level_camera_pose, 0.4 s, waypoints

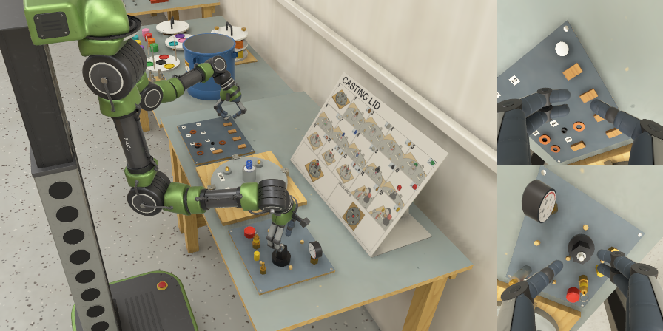R 108 1070 1052, 0 100 0, -57 0 -82, 50, tips 0 -34 145, 12 33 147, -12 33 147. L -75 1099 1797, -5 100 1, 96 6 -29, 26, tips 0 22 130, 12 -21 131, -12 -21 131. Base. Camera 1987, 0 60 80, 100 -1 0
R527768513500600500443500418050t500500500i500500500m500500500 L481775699495600501596506471026t500500500i500500500m500500500 B500500500

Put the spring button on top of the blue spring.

Ri500500499m500500499 L477784718495600501599505485026
